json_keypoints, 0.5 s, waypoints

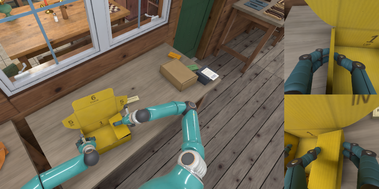R 547 -133 74, 57 25 -78, 4 -96 -28, 56, tips 0 -37 146, 12 36 147, -12 36 147. L 574 85 48, 74 -9 -67, -12 -99 -1, 3, tips 0 10 143, 12 -10 145, -12 -11 145. Base. Camera 74 113 1006, 47 -40 -79, -61 -79 4
{"right": {"points": [477.9, -163.4, 167.8, 545.1, -96.7, 84.8, 547.9, -169.7, 63.3], "thumb": [0.0, -37.1, 145.7], "index": [11.5, 36.1, 146.5], "middle": [-11.5, 36.1, 146.5]}, "left": {"points": [485.1, 95.2, 128.3, 572.4, 73.3, 48.1, 575.3, 96.3, 48.3], "thumb": [0.0, 9.8, 142.8], "index": [11.5, -10.3, 144.7], "middle": [-11.5, -10.7, 144.7]}, "base": [0.0, 0.0, 0.000]}

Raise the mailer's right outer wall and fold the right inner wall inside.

{"right": {"points": [462.1, -121.5, 146.9, 545.5, -90.3, 58.1, 536.5, -165.3, 55.4], "thumb": [0.0, -36.7, 146.1], "index": [11.5, 36.3, 146.4], "middle": [-11.5, 35.7, 146.5]}, "left": {"points": [485.9, 96.0, 125.9, 573.0, 75.4, 45.4, 575.5, 95.4, 45.4], "thumb": [0.0, -10.2, 131.2], "index": [11.5, 3.6, 139.3], "middle": [-11.5, 2.3, 139.7]}, "base": [0.1, 0.0, 0.000]}
